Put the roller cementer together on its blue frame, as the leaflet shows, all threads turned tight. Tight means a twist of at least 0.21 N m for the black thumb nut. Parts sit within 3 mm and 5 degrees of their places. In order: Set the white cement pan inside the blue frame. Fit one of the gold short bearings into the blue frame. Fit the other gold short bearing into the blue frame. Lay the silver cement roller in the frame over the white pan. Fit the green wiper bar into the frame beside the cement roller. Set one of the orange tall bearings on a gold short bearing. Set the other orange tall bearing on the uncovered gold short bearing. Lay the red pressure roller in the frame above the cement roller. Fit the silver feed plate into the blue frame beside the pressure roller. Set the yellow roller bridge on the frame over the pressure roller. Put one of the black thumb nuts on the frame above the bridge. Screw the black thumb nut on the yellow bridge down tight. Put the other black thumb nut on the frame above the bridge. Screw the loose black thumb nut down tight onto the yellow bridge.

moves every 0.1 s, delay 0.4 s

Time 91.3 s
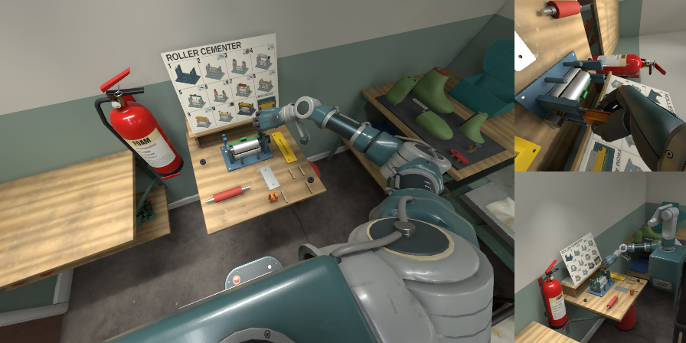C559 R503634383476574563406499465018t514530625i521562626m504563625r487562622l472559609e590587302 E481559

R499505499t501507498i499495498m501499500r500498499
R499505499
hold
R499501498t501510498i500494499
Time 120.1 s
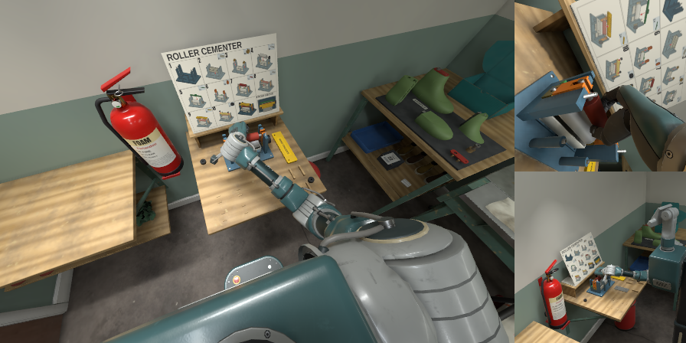C559 R483646376537583541456477587029t515524624i524567626m506568625r490543556l478542551e541628285 E481559

R500494499
R500489499
R500485499
R499485498
R499485498
R499486498e501496506
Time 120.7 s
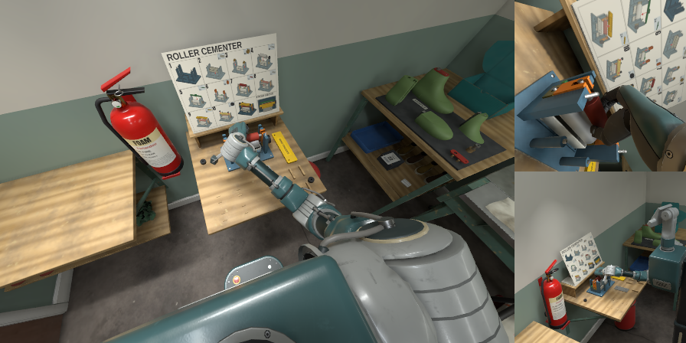C559 R483645376538583541456477587029t515524624i524567626m505568625r490543556l478542551e541627286 E481559

R499490499
hold
hold
hold
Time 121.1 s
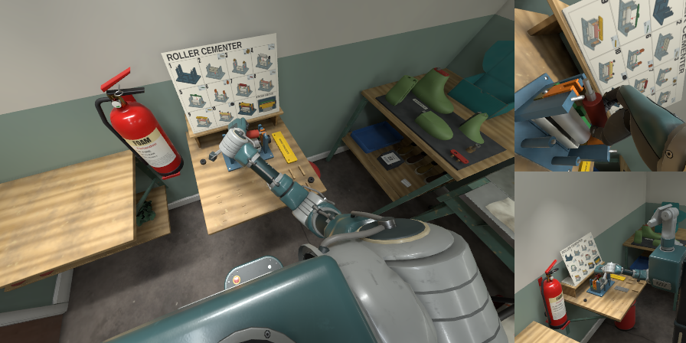C559 R483639376537583541456477587029t515524624i524567626m505568625r490543556l478542551e541626287 E481559

R499499498502500496500t501530490m500486495
R498501498504500492500
R498502498504500489500
R498503498504501490500
R498505498503501493500
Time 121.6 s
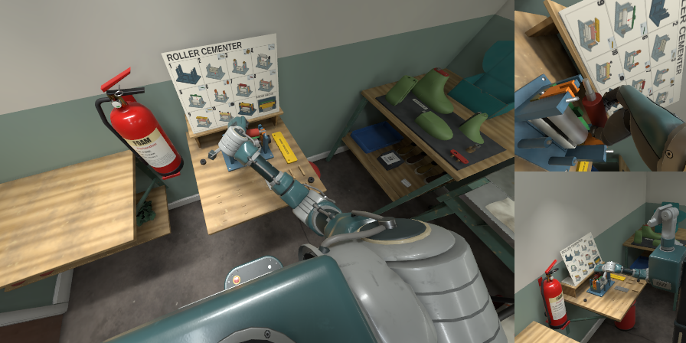C559 R483639376539582542456477587029t515524624i524567626m505568625r490543556l478542551e540626288 E481559

R499510498
R499511499
R500510499
R499508499
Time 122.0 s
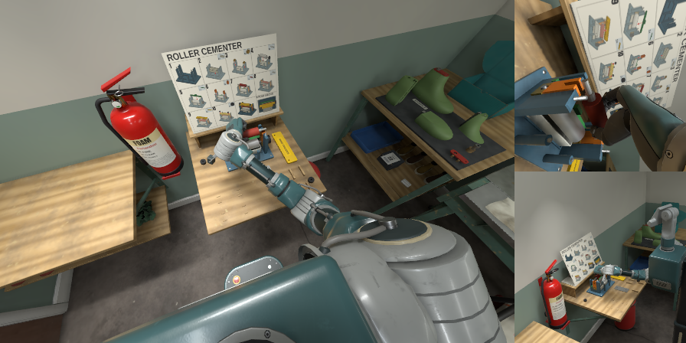C559 R483640376549574546454478586029t514524624i524567626m506568625r490543556l478542551e539626288 E481559

R499507498
R499507498
R499507499
hold
